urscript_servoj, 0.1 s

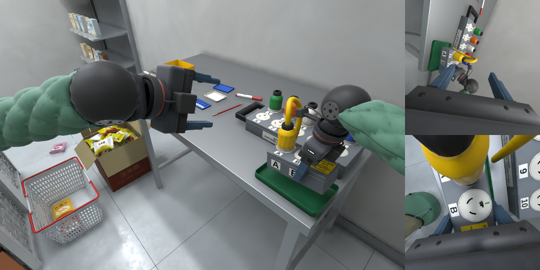R joints -37 90 44 109 95 -87 -15, 625 -638 932, 13 9 -99, 58 -82 0, 75. L joints 91 4 -71 110 45 -68 156, 625 -380 1160, 53 -73 -43, 39 -25 89, 78. Torso joints 532. Camera 225 -347 1382, 80 -3 -60, -8 -99 -6
servoj([-0.6402, 1.5781, 0.7624, 1.9098, 1.6505, -1.5208, -0.2667]) # right
rq_move(81) # right
servoj([1.5799, 0.0638, -1.2351, 1.9191, 0.7892, -1.1806, 2.7147]) # left
rq_move(75) # left
set_torso([0.532])

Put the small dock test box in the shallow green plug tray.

servoj([-0.6399, 1.5683, 0.7592, 1.9145, 1.6420, -1.5074, -0.2678]) # right
rq_move(104) # right
servoj([1.5800, 0.0632, -1.2355, 1.9196, 0.7884, -1.1815, 2.7154]) # left
